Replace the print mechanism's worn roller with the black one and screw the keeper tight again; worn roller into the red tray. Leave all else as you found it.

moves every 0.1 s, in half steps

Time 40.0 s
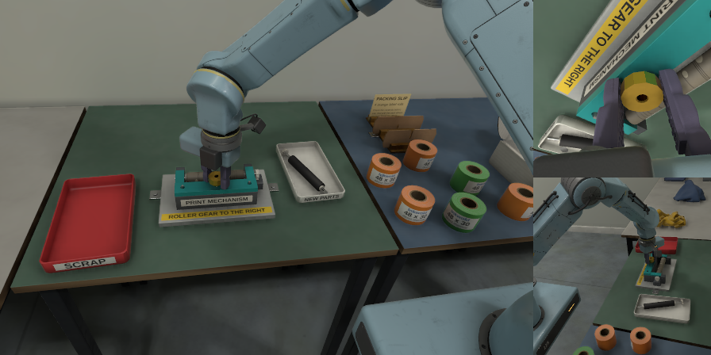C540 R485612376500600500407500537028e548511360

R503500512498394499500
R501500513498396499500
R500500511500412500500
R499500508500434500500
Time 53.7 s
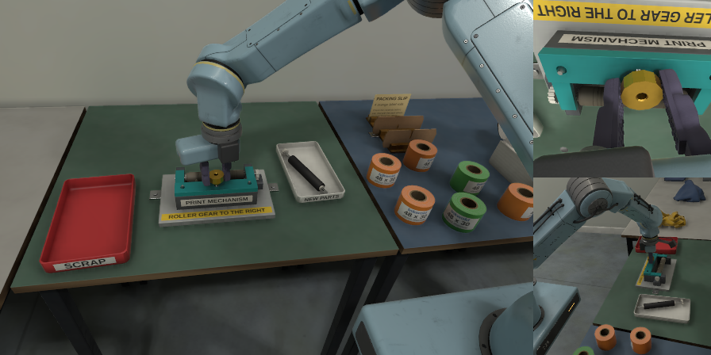C540 R485610379501600500409500457028e552514368

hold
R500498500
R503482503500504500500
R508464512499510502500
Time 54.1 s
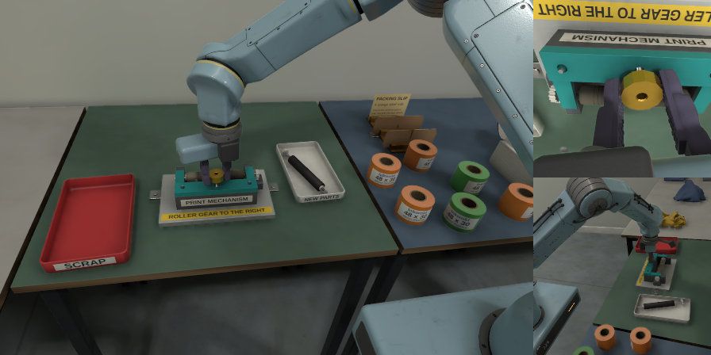C540 R485609379501600500409501459028e553514368

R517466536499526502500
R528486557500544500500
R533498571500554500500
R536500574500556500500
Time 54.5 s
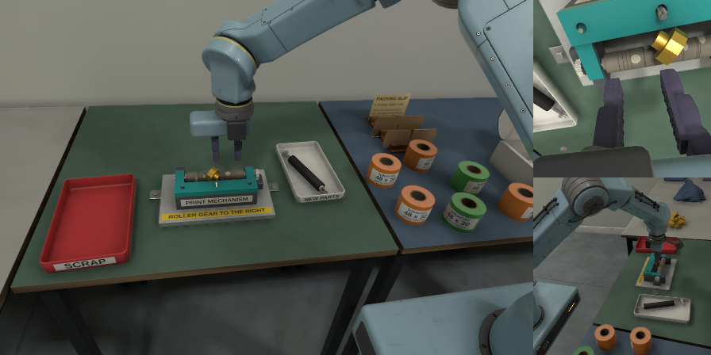C540 R490604390500600499401500486029e557512369

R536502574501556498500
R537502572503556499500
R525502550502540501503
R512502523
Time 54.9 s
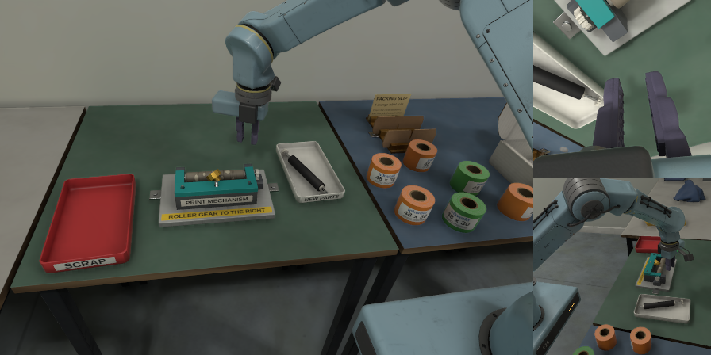C540 R497605404500600500403500524020e561513372

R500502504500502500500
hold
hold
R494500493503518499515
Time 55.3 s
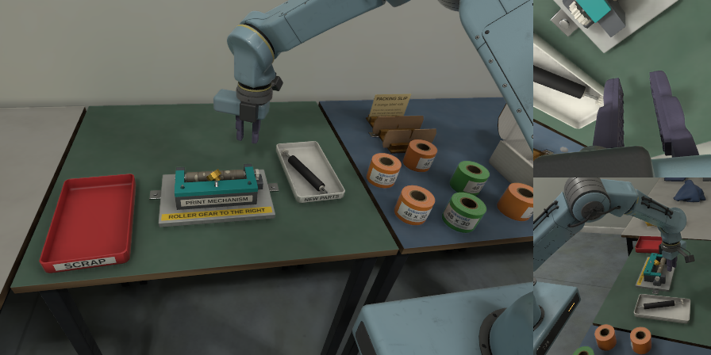C540 R497605405500600500403500525022e561513372

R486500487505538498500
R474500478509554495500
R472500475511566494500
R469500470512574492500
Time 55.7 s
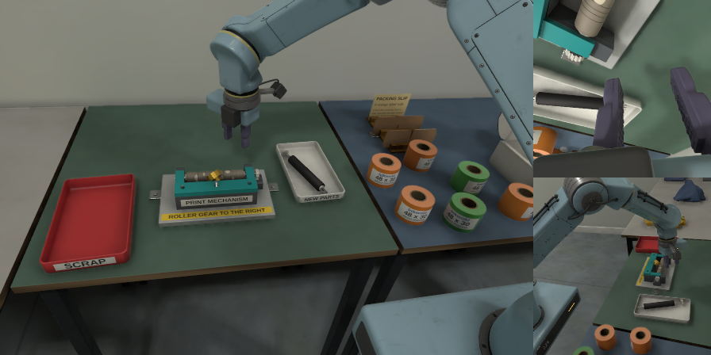C540 R492605400505600506424500565037e553512366

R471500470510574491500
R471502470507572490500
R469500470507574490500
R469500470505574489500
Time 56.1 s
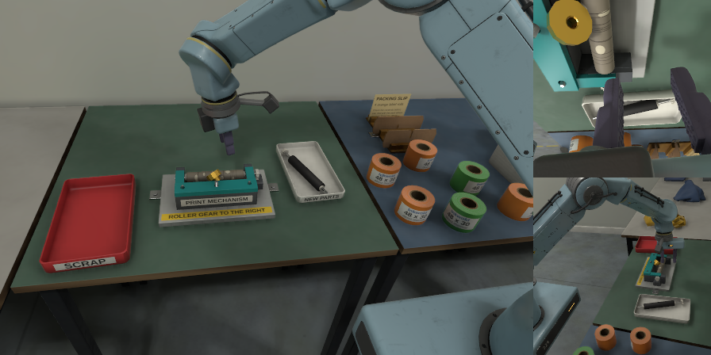C540 R486605393515599505470500595037e542514359

R470500468503574488500
R470502468501574487500
R471500466501572487500
R469500465498572488500
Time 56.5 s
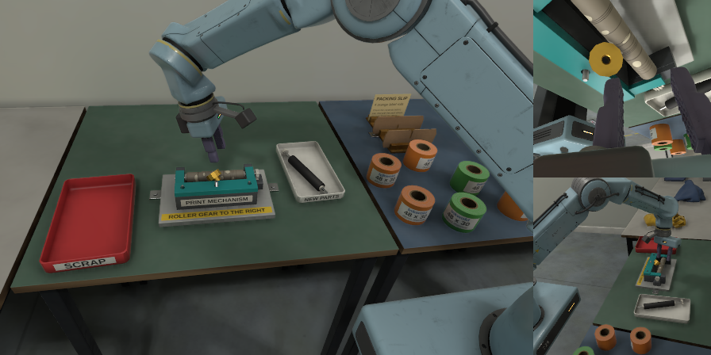C540 R480605386524597494524499597037e533520354

R470500468496570490500
R476502475495558491500
R482502481496540494500
R491500490499520497500
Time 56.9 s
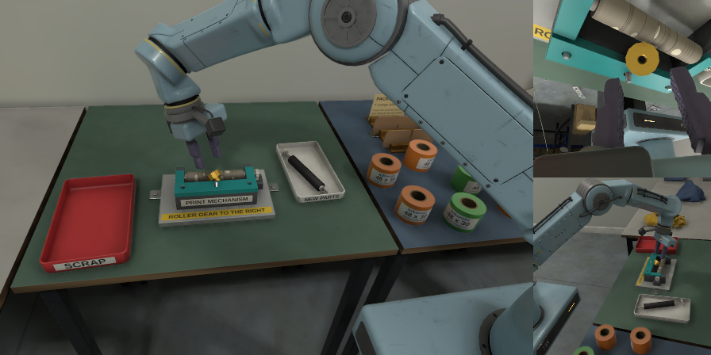C540 R475606381525595482559500581037e527525353

R497500497498506499500
hold
R500502500500500500500
hold
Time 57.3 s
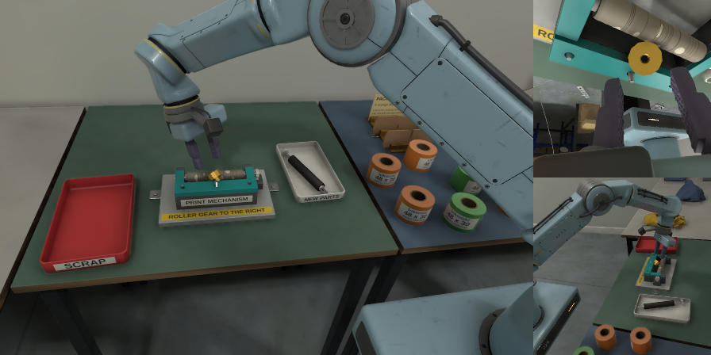C540 R475606381525595481560500580037e527526353

hold
R504512502
R508524501
R511528500
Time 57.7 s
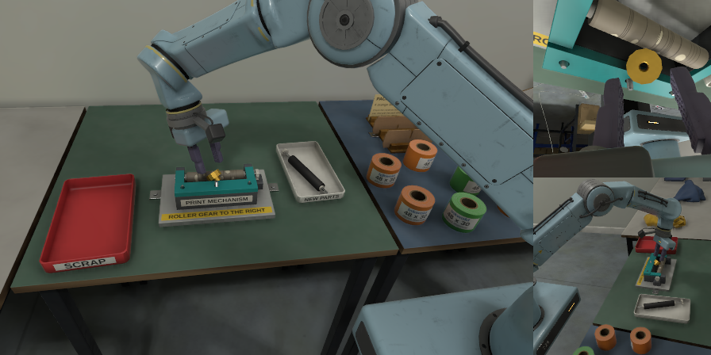C540 R476609381525595482560500580037e527526353

R507522499
R506520496
R505518498
R504510500
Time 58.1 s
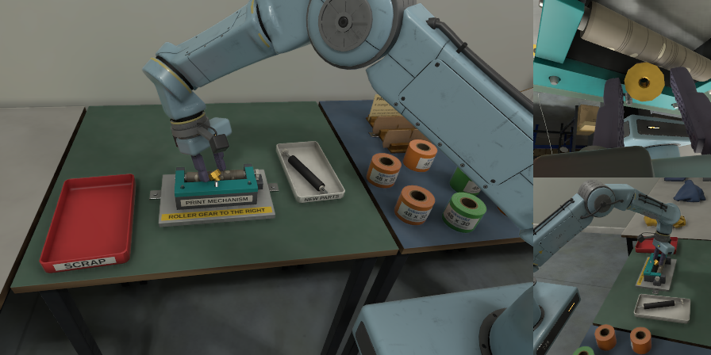C540 R477613381525595482560500580037e527527354

R503504503
hold
hold
R503504503500500500483
hold
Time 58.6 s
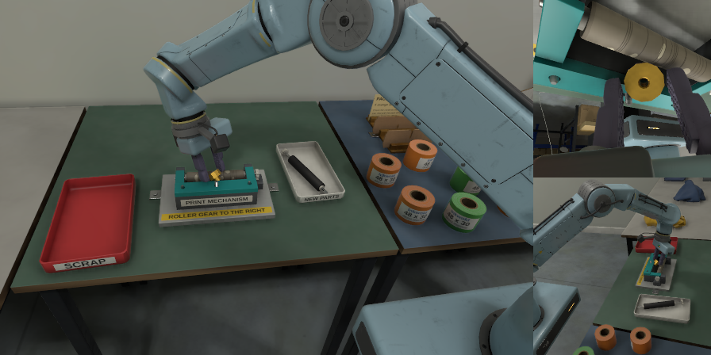C540 R477613381524595481560501580030e527527354

hold
hold
hold
hold
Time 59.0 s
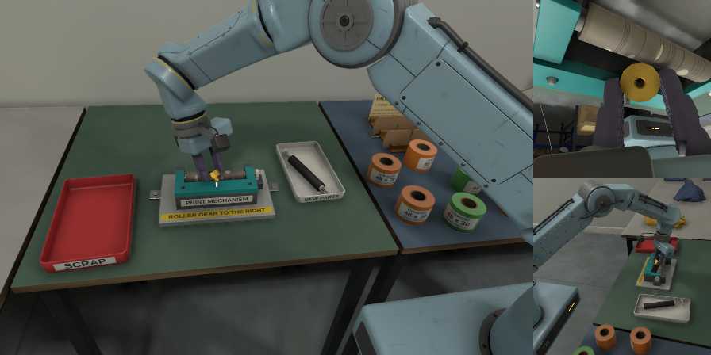C540 R477613381524595481560500580029e528527354

hold
hold
R502478501500498500500
R504456506502492501500
R513456521507474509500
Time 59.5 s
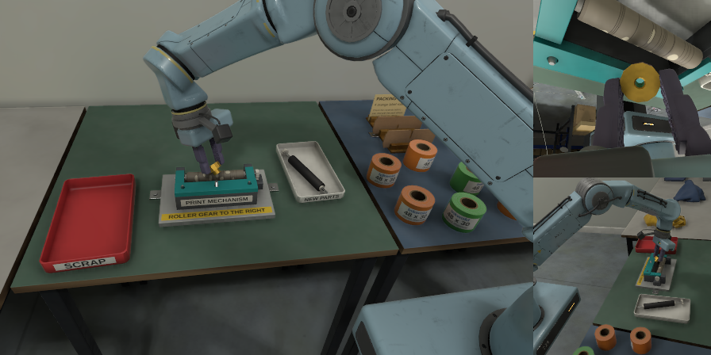C540 R478607382524596484556500583028e529524353

R522476535510456517500
R526492541508446521500
R524498541508442523500
R524500541506442522500
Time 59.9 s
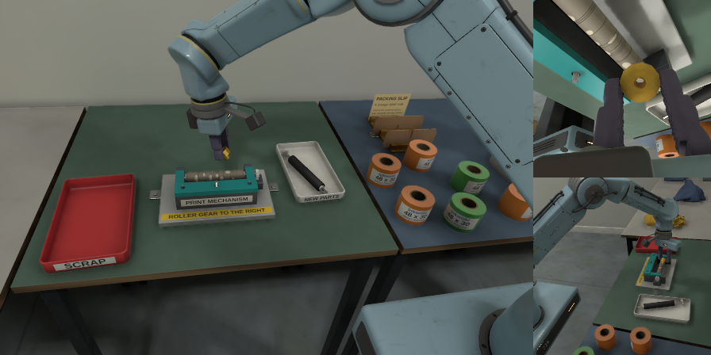C540 R483606391512599497518500598028e537516355

R524498541503442523500
R525500539501442524500
R525500539498442525500
R526500537494442524500
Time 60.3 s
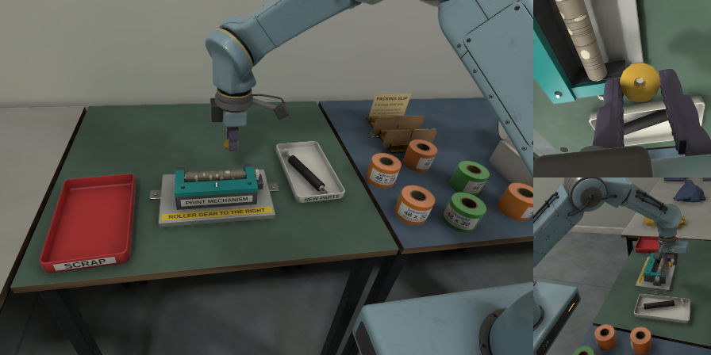C540 R488606399495600499474500597028e549512363

R526498535491442522500
R525498534488444523500
R525500534486442522500
R526500535485442520500
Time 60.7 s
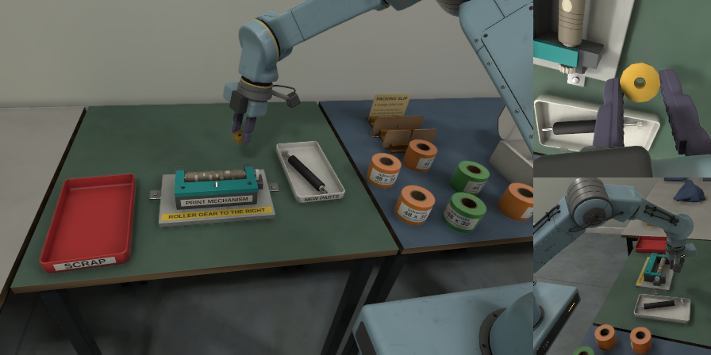C540 R494605406483597485436500577028e563516375

R527500533482442516500
R528504531480442516500
R529516530481444514500
R524544525483454510500
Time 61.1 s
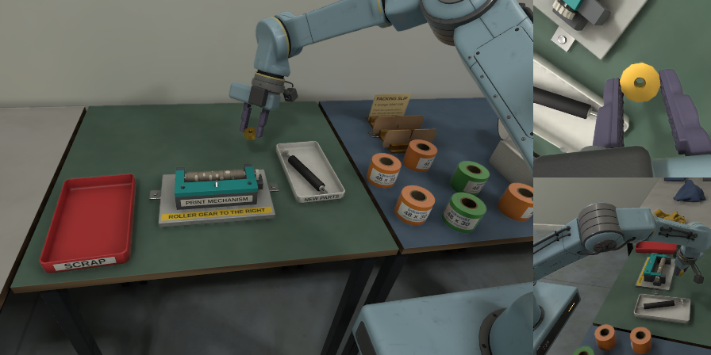C540 R500608413483592465410500545028e571528386

R516572518486466507500
R509578510492480503500
R505566504
R502546501
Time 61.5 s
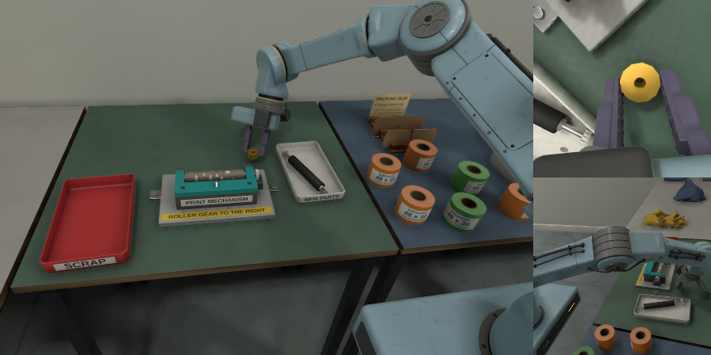C540 R502623415486590458406500533028e569542392

R500528500
R498510499
hold
hold
R503506499501500498510
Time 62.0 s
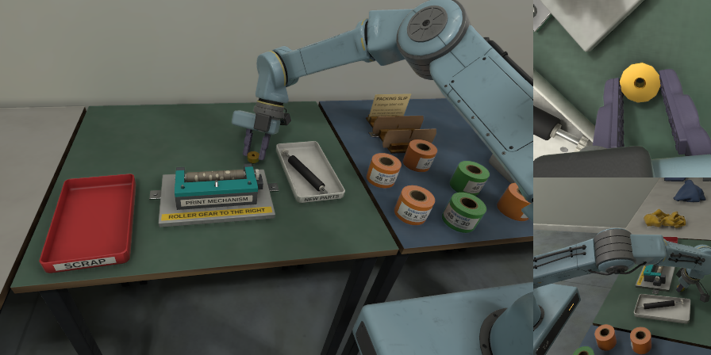C540 R502624415485590458406500533028e569544393

R505502498
hold
hold
hold
hold
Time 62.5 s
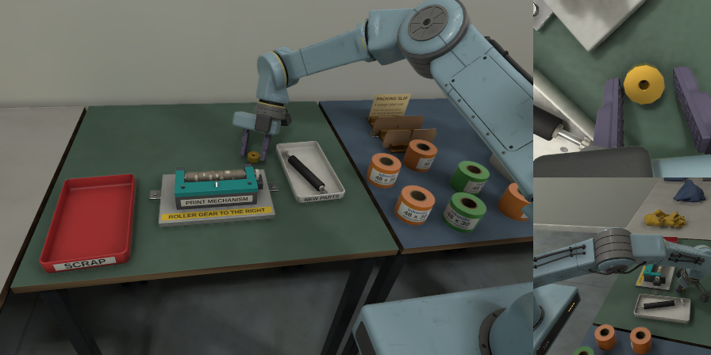C540 R502625415486590459406500533039e569543393

hold
R500476500
R499448497
R497424492502506501500
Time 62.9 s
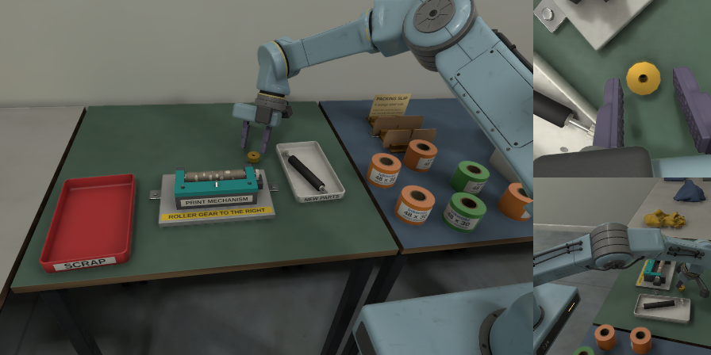C540 R502617415486590459406500534039e570540391

R491418485504512500500
R483436469510524496500
R475464450514534493500
R472486443515540491500
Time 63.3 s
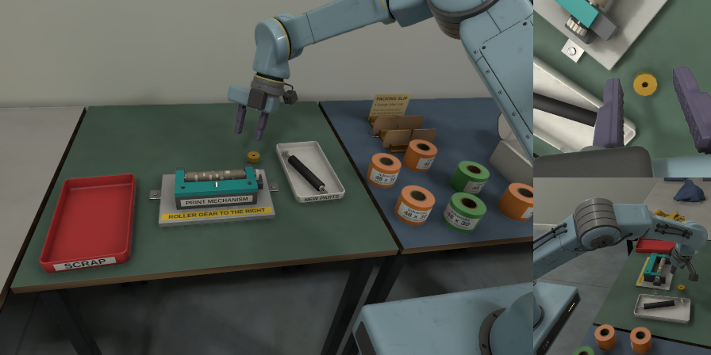C540 R498606407482593470414500552039e571525385

R470496442515544489500
R469500439514544488500e469448450
R471500440514544487500e462454447
R473500441513544486500e451456440
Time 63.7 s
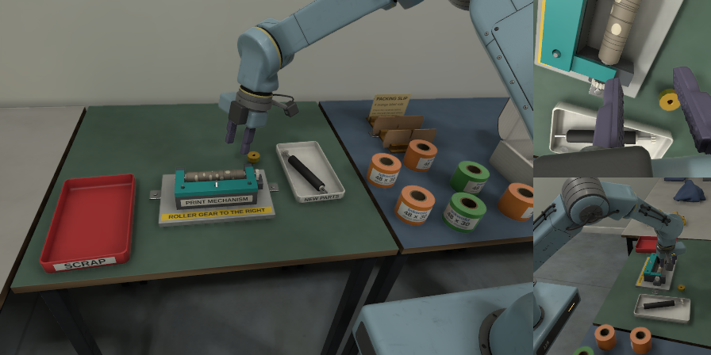C540 R492606394483597486436500577039e565513374

R472500438513544486500
R472500438511544483500
R472500438510544482500
R474500439507542483500
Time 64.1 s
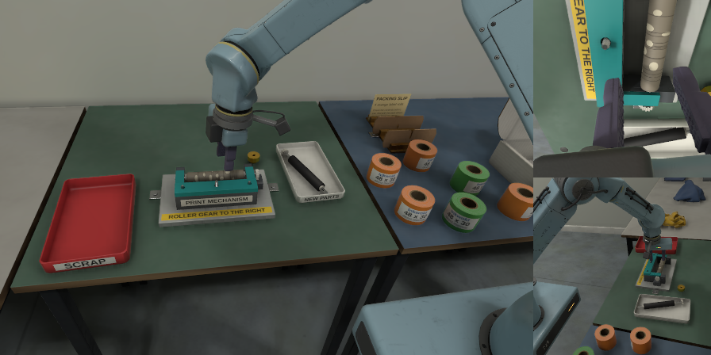C540 R486606380492600497464500593039e552506359

R476502444505540483500
R483510458504530486500
R489520476501518492500
R496516490
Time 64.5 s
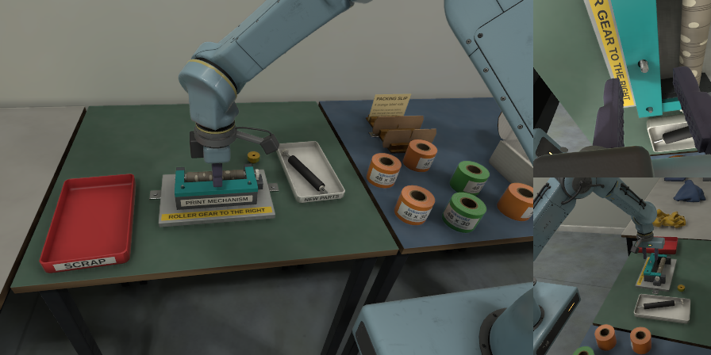C540 R483608372500600500483500598039e543506351

R497506497
hold
hold
R500516504
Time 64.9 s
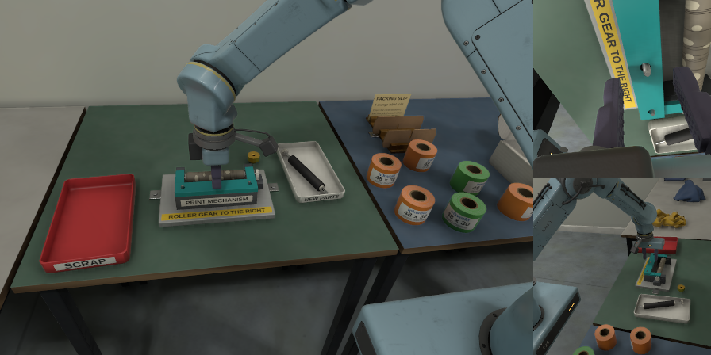C540 R482609372500600500482500598039e543506351

R499528506
R499534506
R499528502
R499516502
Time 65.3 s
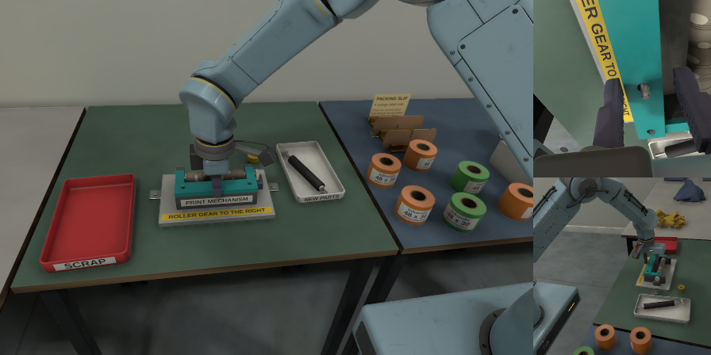C540 R482615373500600500482500598039e540510353

R498506504
hold
hold
R500498500502500501482
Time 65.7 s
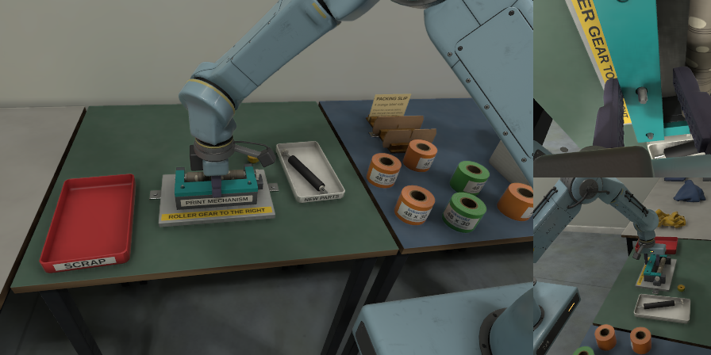C540 R482616374500600500482500598039e540511353

hold
R500500500
hold
hold
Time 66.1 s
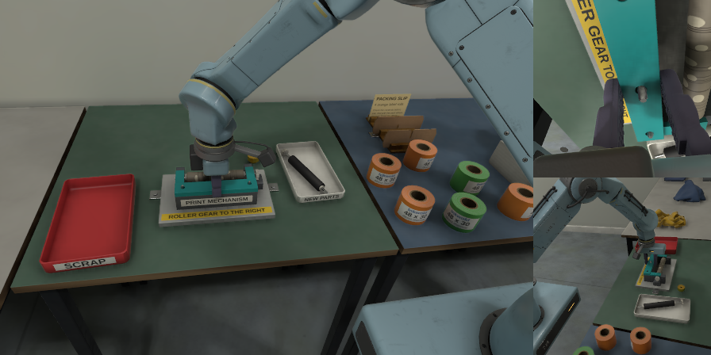C540 R482615374500600500482499598028e540510353

hold
hold
R500502500500500500490
hold
hold
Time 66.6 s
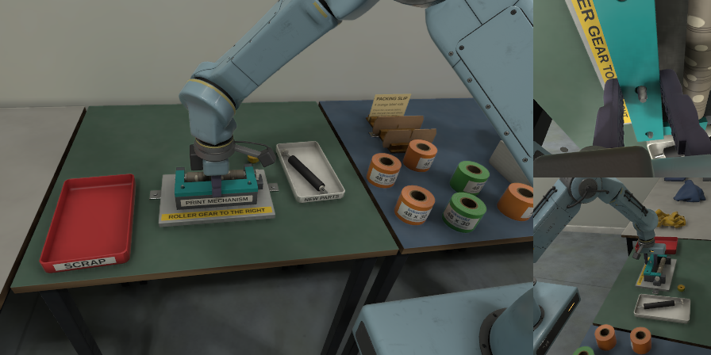C540 R482615374500600501482499598028e540510353

hold
hold
R500474500
R499450506498500499500
R490446535
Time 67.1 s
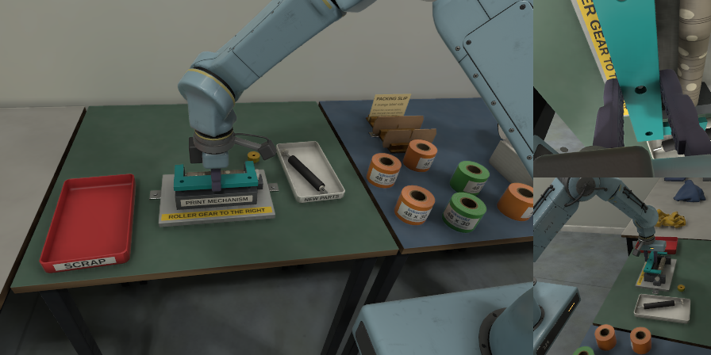C540 R482610374500600500482500598028e542508352

R478462571
R471480594
R469494604
R465508607
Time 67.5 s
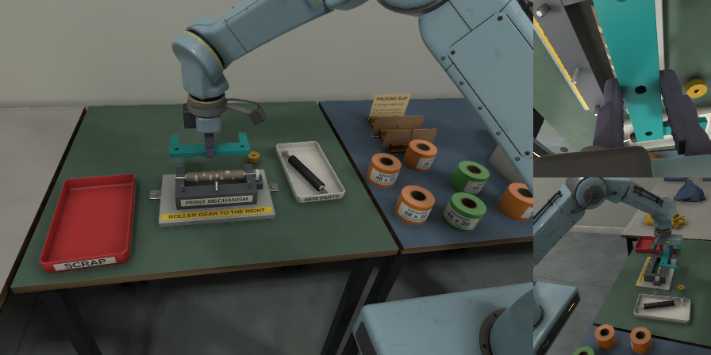C540 R476605392500600500482500598028e541516359

R469522598
R480556568
R489588532
R496590509
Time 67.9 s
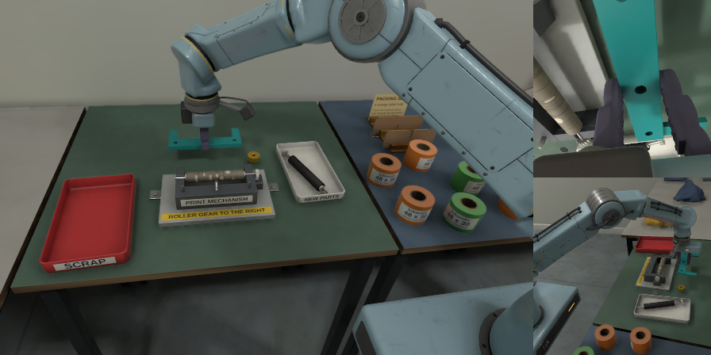C540 R472613407500600499482501598028e535533367

R499574502
R500548500
R498528499
R499512497
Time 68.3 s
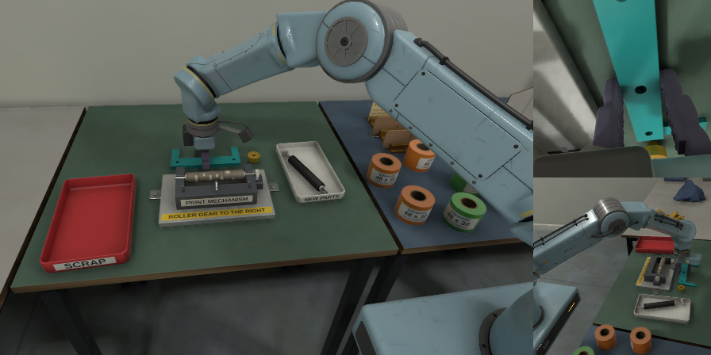C540 R472627408500600500483500598028e533539369

R501504498
hold
hold
R502502496500500500510
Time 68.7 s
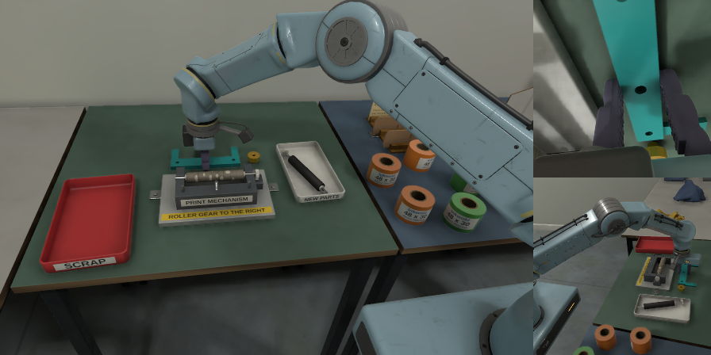C540 R472627408500600500483500598028e533539369

R502502494
hold
R501498498
hold
hold
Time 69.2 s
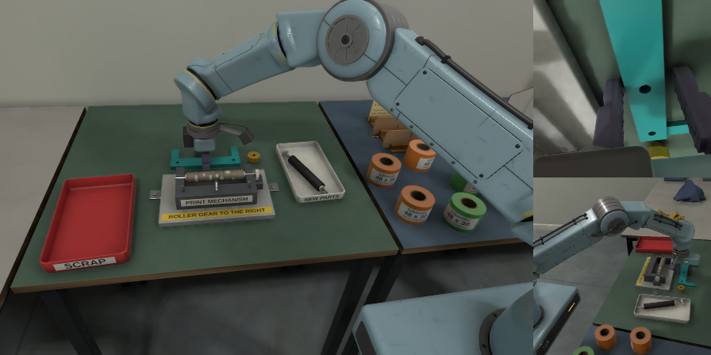C540 R472627407500600500483500598038e533538369

hold
hold
R498478499
R499452497498500499500
R501426494
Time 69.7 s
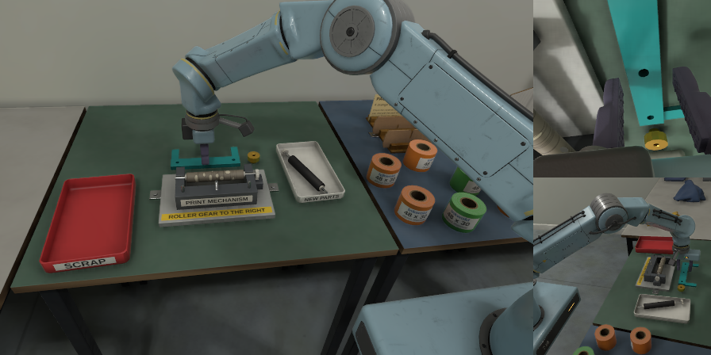C540 R472621407500600500483500598038e534536368

R503416488500500500495
R509430458
R513454427
R518480412
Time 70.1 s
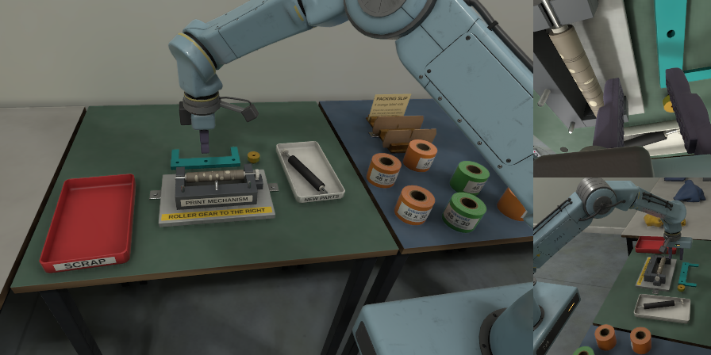C540 R474608396500600500482500598033e538522362

R518496412
R514514436
R507524464
R504520486
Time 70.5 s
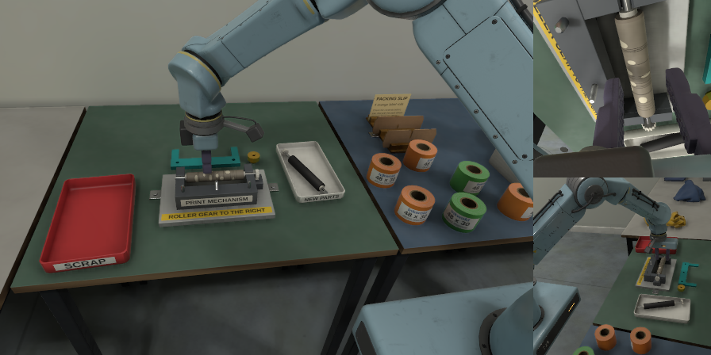C540 R476611384500600500482500598033e539514356

hold
hold
hold
R499518502500502500500
R500534504
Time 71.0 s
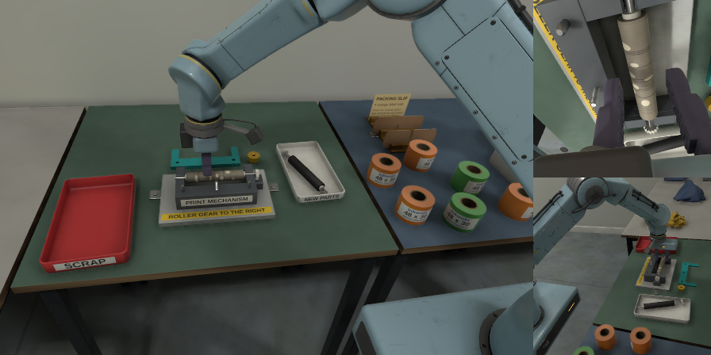C540 R476612384500600500483500599033e539515357

R500540504
R500530504
R499518502
R498506504
